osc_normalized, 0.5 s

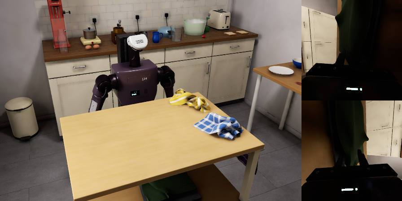R 540 -99 471, 83 26 -49, 50 0 86, 36. L 553 92 470, 83 -26 -50, -51 1 -86, 36. Base. Camera 1647 -535 1597, -82 33 -47, 38 93 0

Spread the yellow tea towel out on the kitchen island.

[-0.124, 0.003, 0.003, 0.000, 0.000, 0.000, 0.34, -0.124, -0.002, 0.006, 0.000, 0.000, 0.000, 0.34, 0.000, 0.000, 0.000]
